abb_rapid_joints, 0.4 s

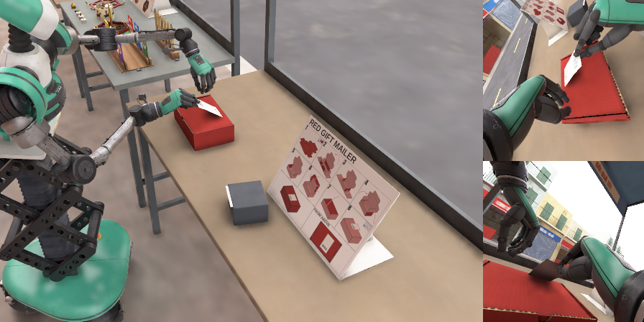R joints 31 -1 -59 85 -77 -49 96, 566 146 145, 87 23 -44, 46 -2 89, 0, tips 15 40 125, 16 52 126, 7 43 69, -10 41 61, -21 40 55. L joints 60 53 -45 82 86 -68 -36, 588 274 128, 3 1 -100, -62 79 -1, 8, tips 16 -36 124, 21 -59 125, 4 -59 125, -12 -59 122, -28 -61 109. Torso joints 242. Base. Camera 598 -1480 1111, 7 79 -61, 100 -9 0
T_ROB_R: MoveAbsJ [31.3,-0.8,-59.3,84.7,-77.3,-49.2,96.4], vmax, fine, tool0;
T_ROB_R: g_MoveTo 0.0;
T_ROB_R: Set_thumb [14.7,40.4,124.8];
T_ROB_R: Set_index [16.5,51.9,125.7];
T_ROB_R: Set_middle [6.6,43.4,68.8];
T_ROB_R: Set_ring [-9.6,41.0,60.9];
T_ROB_R: Set_little [-21.2,39.9,55.0];
T_ROB_L: MoveAbsJ [60.2,52.9,-45.3,82.2,86.4,-67.7,-36.0], vmax, fine, tool0;
T_ROB_L: g_MoveTo 8.0;
T_ROB_L: Set_thumb [15.6,-35.6,124.1];
T_ROB_L: Set_index [21.0,-58.6,125.2];
T_ROB_L: Set_middle [3.9,-58.6,125.4];
T_ROB_L: Set_ring [-12.3,-59.1,121.9];
T_ROB_L: Set_little [-27.9,-60.6,109.2];
Set_torso [242.1];
Set_base [0.0,0.0,0.0];

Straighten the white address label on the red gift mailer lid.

T_ROB_R: MoveAbsJ [28.7,0.4,-59.8,86.3,-73.1,-49.6,92.3], vmax, fine, tool0;
T_ROB_R: Set_thumb [15.9,46.2,123.0];
T_ROB_R: Set_index [16.9,47.4,124.3];
T_ROB_R: Set_middle [6.5,43.4,69.3];
T_ROB_R: Set_ring [-9.7,41.2,60.8];
T_ROB_R: Set_little [-20.9,39.9,54.8];
T_ROB_L: MoveAbsJ [63.0,47.8,-46.9,79.9,83.5,-68.5,-33.8], vmax, fine, tool0;
T_ROB_L: g_MoveTo 8.7;
T_ROB_L: Set_thumb [15.5,-35.6,124.0];
T_ROB_L: Set_index [21.1,-58.6,125.5];
T_ROB_L: Set_middle [3.9,-58.0,125.5];
Set_base [0.1,0.0,0.0];
